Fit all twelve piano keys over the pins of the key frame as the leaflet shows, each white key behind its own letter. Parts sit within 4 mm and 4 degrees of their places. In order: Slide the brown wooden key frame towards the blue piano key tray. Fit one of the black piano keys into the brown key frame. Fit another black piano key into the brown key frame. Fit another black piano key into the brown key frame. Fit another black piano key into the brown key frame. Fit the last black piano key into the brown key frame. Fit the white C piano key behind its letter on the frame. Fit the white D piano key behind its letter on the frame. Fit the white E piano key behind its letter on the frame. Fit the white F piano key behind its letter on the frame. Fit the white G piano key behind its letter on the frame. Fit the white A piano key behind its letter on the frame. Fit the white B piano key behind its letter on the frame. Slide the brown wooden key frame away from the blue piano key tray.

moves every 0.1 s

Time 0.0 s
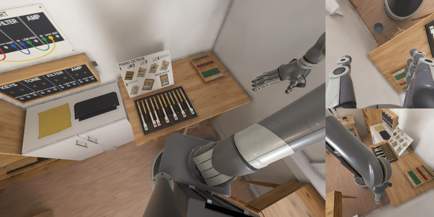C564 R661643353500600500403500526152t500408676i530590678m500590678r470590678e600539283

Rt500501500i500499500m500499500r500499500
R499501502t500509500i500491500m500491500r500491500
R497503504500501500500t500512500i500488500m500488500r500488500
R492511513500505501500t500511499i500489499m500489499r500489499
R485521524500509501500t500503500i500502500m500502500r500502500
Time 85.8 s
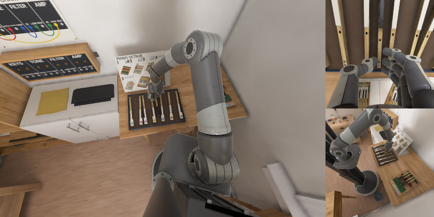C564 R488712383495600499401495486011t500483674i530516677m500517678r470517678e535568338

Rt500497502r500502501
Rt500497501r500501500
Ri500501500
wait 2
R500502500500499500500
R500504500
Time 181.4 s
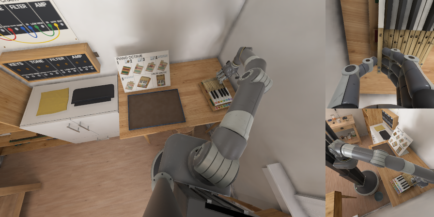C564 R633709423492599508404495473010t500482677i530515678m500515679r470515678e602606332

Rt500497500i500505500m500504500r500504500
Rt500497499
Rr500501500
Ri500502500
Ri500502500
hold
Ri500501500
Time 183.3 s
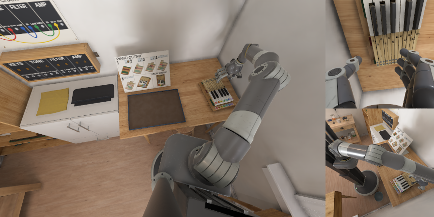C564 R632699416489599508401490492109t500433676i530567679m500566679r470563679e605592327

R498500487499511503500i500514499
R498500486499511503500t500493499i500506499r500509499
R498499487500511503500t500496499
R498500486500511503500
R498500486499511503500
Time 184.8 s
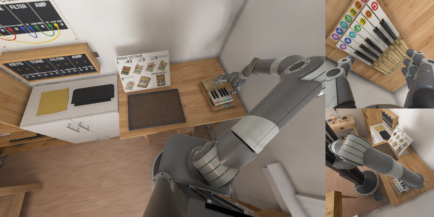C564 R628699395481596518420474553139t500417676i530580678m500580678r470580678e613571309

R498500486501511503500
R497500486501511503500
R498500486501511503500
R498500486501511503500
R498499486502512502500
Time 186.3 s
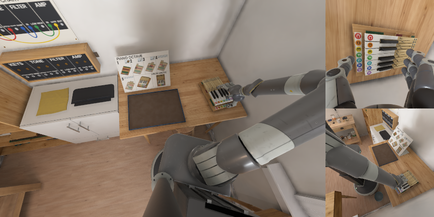C564 R624699373487591539471459586139t500417676i530580678m500580678r470580678e616557289

R499506495501505501500
R500507497
R500506499
hold
hold
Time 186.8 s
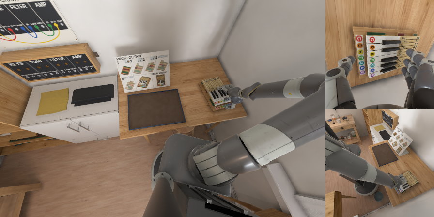C564 R623702371488591541476458587139t500417676i530580678m500580678r470580678e618558288

hold
hold
hold
R500502501t500497500i500503500m500504500r500503500
R499506503t500490500i500504501m500506501r500504501
R499512503i500504501r500504501
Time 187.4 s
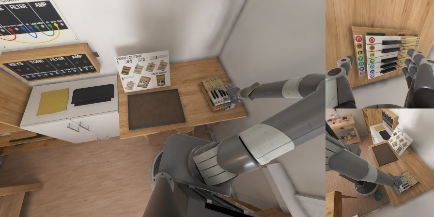C564 R623704372488591541475458587151t500411676i530584678m500585679r470584678e618559289

R500517501i500505501m500507500r500505501
R500519500i500506499r500506499
R500518500m500503499r500505499
R499513500
R499507500i500501500r500501500
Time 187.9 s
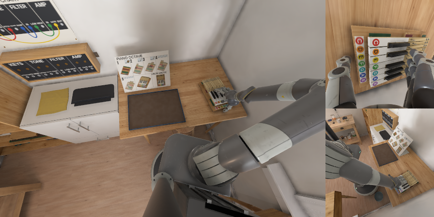C564 R623713372488591541476458587152t500407676i530590678m500590678r470591678e622566291

R500503501
R500501503
R498500506
R497499510
R497499514500501500500
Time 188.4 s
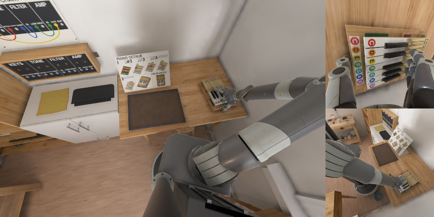C564 R622713376488591541476458587152t500406675i530591678m500590678r470591678e621567294

R496500516
R495500519
R494500522501501500500t500508504
R494500524t500514507
R493499527t500521511
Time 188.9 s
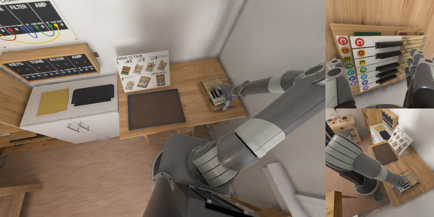C564 R621713383489592539478460589152t500388665i530591678m500590678r470591678e617568302

R491499529503500500500t500528514
R491499531t500533517
R491498531t500537517
R492498530503500499500t500539517
R492498530t500540516
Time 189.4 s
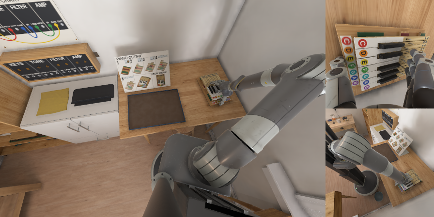C564 R618714393491592538479460589152t500396670i530591678m500590678r470591678e612570310

R493498528503500500500t500540515
R493498529504500500500t500542515
R492498531504500500500t500543515
R492498532504500500500t500544514
R492498532504500500500
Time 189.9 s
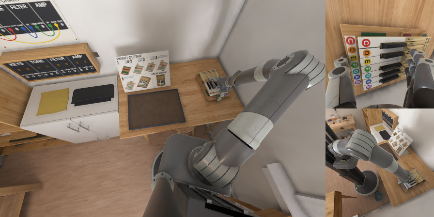C564 R617714402491592538480461590152t500404674i530591678m500590678r470591678e607572317

R492498531t500540512
R492498531505500500500
R492497530
R492498531504500500500t500535510
R492498531
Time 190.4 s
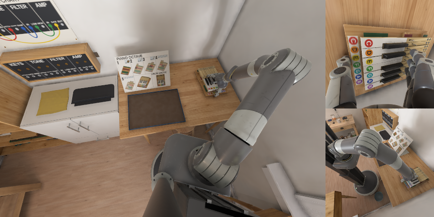C564 R614714412492592538482461590152t500407676i530591678m500590678r470591678e602575324

R492498531505500500500t500534510
R492497531
R492498533505500500500t500534510
R492498532
R492498529505500500500t500532509
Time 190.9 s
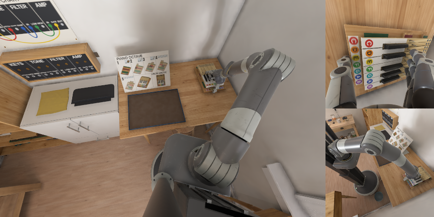C564 R612713422492592538483461591152t500408676i530591678m500590678r470591678e597579329

R492498529505500500500t500532509
R494498525t500531509
R495498521505500500500
Rt500531509
R497497511t500530508
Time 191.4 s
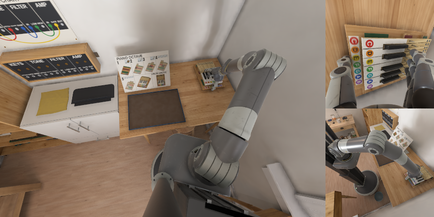C564 R611714427493592538484461591152t500408677i530591678m500590678r470591678e594582332

R498497506t500529508
R500497500
R501496494t500524506
R501496494t500520505
R501497497t500514504
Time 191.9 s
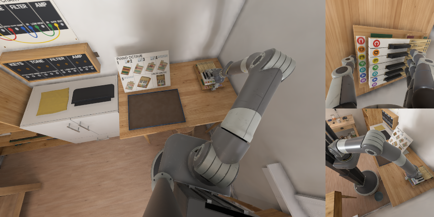C564 R611713423493591541483459589145t500422681i530591678m500590678r470591678e597579329

R500498500t500508502
Rt500504501
Rt500500501
Rt500497499
Rt500495499
Rt500494498
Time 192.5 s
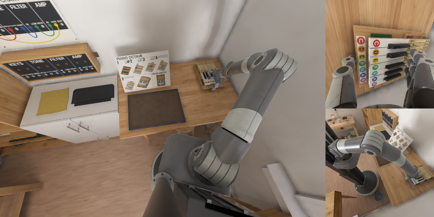C564 R611712423492591541483458589148t500419681i530591678m500590678r470591678e598579328

Rt500492497
R500498500t500491496
R500494500t500492496
R500485500
R500475499
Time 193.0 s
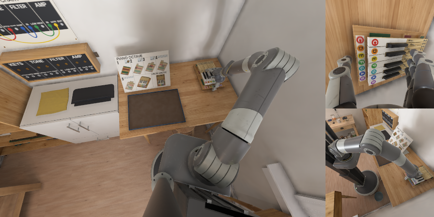C564 R611709423492591542483457589152t500409676i530591678m500590678r470591678e597577327

R500464498
R499456496498500500500t500499500
R496453489495500499500
R492453481491500499500
R487456471487500498500
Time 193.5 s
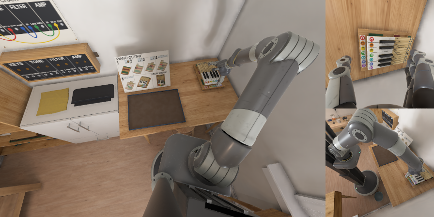C564 R610686418493593536483463591152t500407676i530591678m500590678r470591678e589559321

R486461464484500497500
R484472461482500497500
R485484461482500497500
R487493467484500497500
R490498474487500498500
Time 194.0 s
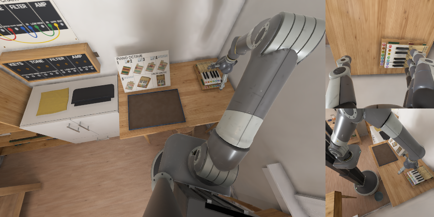C564 R602673398499600509482491598152t500407676i530591678m500590678r470591678e573546317

R494500484491499499500
R497501492
R498501497498500500500
hold
hold
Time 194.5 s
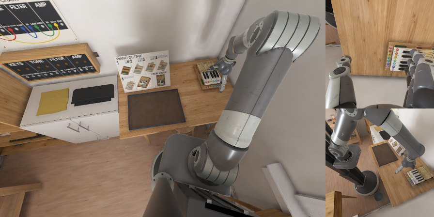C564 R600673393499600501482499598152t500407676i530591678m500590678r470591678e571546318

hold
hold
hold
hold
hold
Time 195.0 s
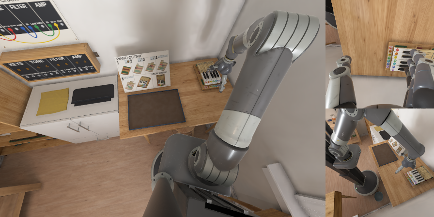C564 R600673393499600501482499598152t500407676i530591678m500590678r470591678e571546318

hold
hold
